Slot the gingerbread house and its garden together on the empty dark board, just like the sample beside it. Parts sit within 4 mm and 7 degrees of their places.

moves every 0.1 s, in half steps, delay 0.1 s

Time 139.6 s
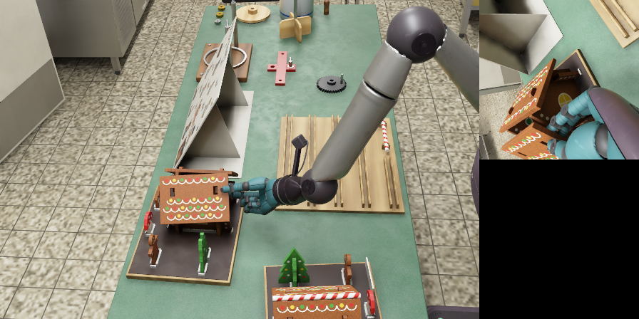C540 R481729494400505508509580560002t514537624i525553626m507555625r490543556l478542551e572630484

Rt508529487m498487493
hold
hold
R502502502502504504500
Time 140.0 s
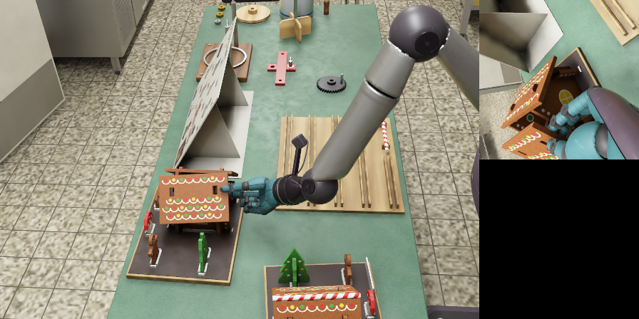C540 R481727493400505508509580560002t515537625i525553626m507555624r490543556l478542551e572629484

R504506504506506506500m499489494
R504508504509510507500
R504508504509510509500
hold
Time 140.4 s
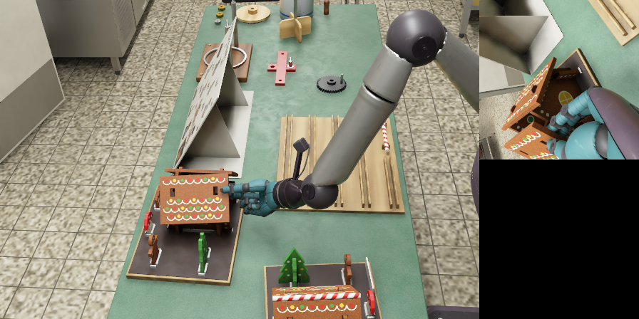C540 R481728494401503511509578562002t515537625i525554626m507555624r490543556l478542551e571631482

hold
hold
hold
R502500504504502506500
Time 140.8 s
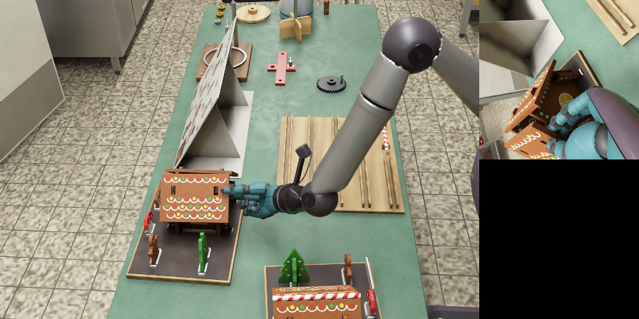C540 R481729494401500514509577564002t515537625i525554626m507555624r490543556l478542551e569633481

R502500506509504511500
R503504508509504511500
R503506510
R503508512
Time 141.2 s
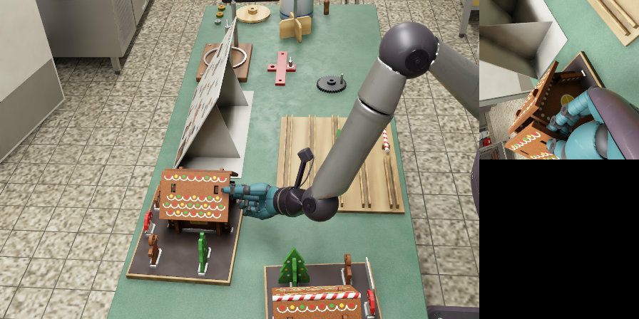C540 R481729494401495516507575566002t515537625i525554626m507555624r490543556l478542551e568635479

R503508514
R503506510
R502502506
hold
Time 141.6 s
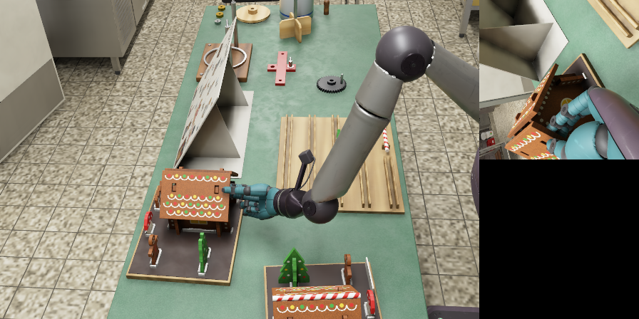C540 R481731496402494516506574567002t515537625i525554626m507555624r490543556l478542551e566637480

hold
R502502506
R503506508502498500500
R503508510t508530487i496486494m498490496
R503508508
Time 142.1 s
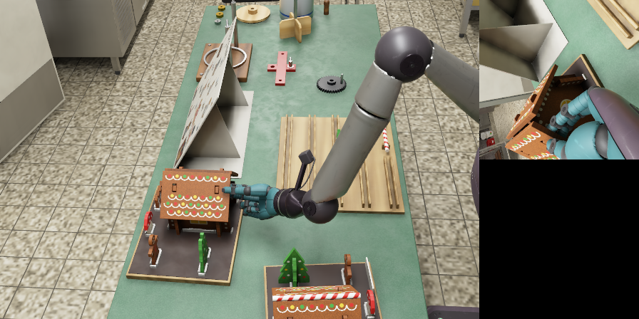C540 R481731497401494516506574567002t515537625i525554626m507555624r490543556l478542551e566637480

R502504506
Rm500491496
hold
hold
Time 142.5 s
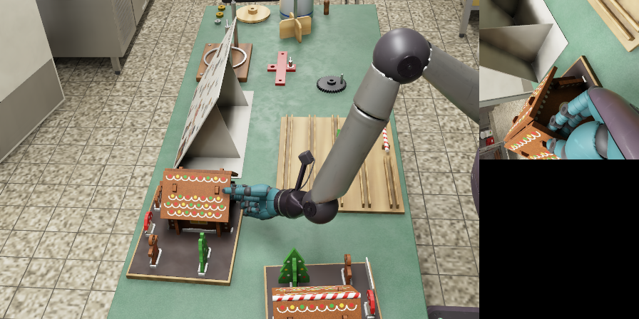C540 R481733498401494515506573568002t515537625i525554626m505555625r490543556l478542551e566638481

Rt504515495i497493497m500495498
Rt499500500i500499500m499500500
Rt500498500i500502500m500502500
Rt500496500i500504500m500504500
R502500502t501491499i500512499m500511500r500499502l500499501
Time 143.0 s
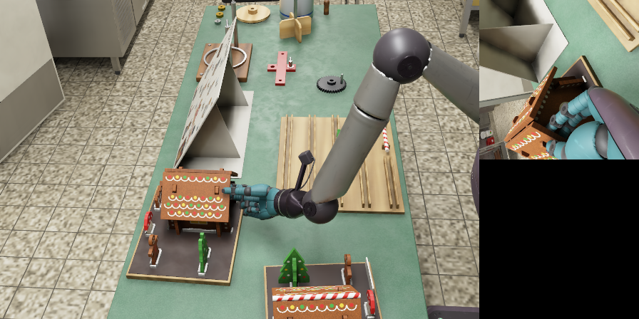C540 R481733498401494515506573568007t515535625i525556626m505557625r490543556l478542551e566638481

Rt500490499i499515499m501512500r500496504l501497503
Rt500494499i499509499m501506500r500499505l500499504
Ri499502500r500499503l501499503
Rt500501500m501499500r500501504l501499506
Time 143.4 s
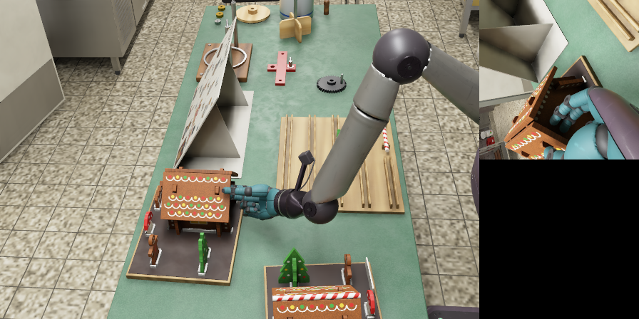C540 R481733498401494515506574568027t515526624i524569625m505567625r490541560l478540554e566638481

Rr500500504
R514494499
R536486498502498498500r500500502
R566478502506492496500e528462494
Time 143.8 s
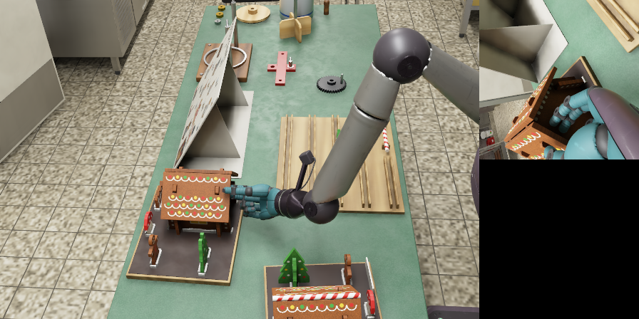C540 R482732498401494515506574568025t515527624i524567626m506567625r490541564l479539559e566638481

R595472510513484491500r500499501
R606472519519476487500r500499501
R600476525525472482500
R586482532527468482500
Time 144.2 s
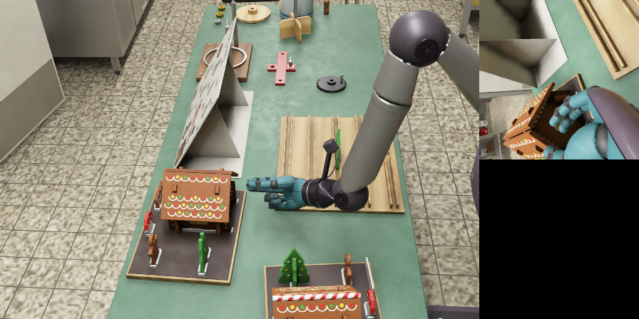C540 R498728498400499505503567574025t515527624i524567626m506567625r490540566l479539559e572630481

R574488533527466482500
R567490536527466480500
R562492534527468480500
R560490534529468480500
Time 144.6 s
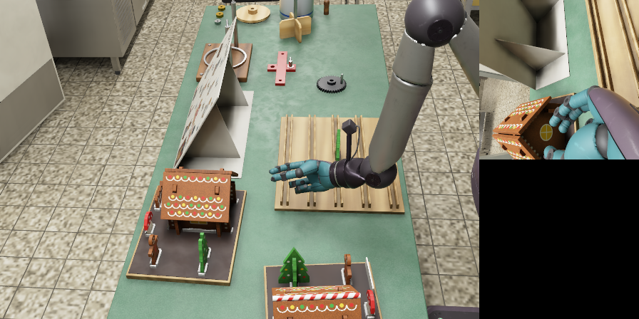C540 R510727503402512486494555584025t515527624i524567626m506567625r490540566l479539559e579623485

R558492534529466480500
R556490534529466480500
R556492534527466480500
R558492534527466482500
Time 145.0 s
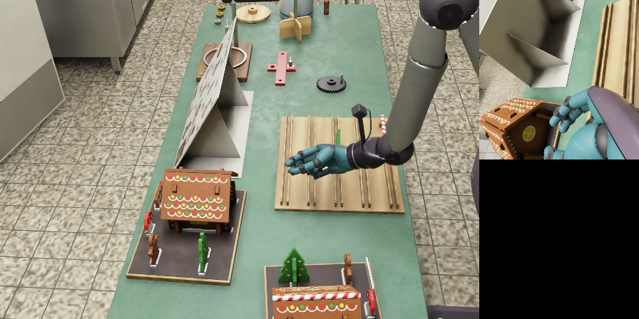C540 R521726508409528470483541590025t515527624i524567626m506567625r490540566l479539559e585617490

R559492536527466482500
R559492536527466480500
R557494538529466480500
R557496540529466482500
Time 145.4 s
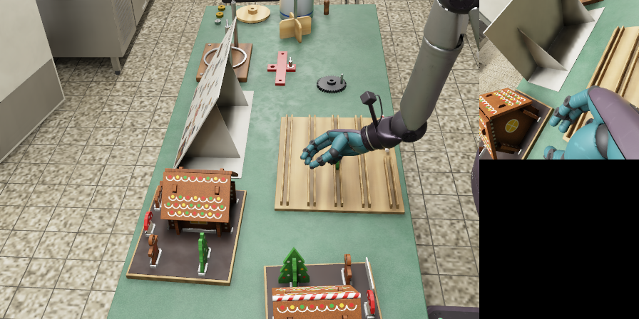C540 R531725514421544458468529590025t515527624i524567626m506567625r490540566l479539559e593613495

R557498542529466482500
R555498542529466482500
R555500544529466482500
R555502548529464484500e523492514
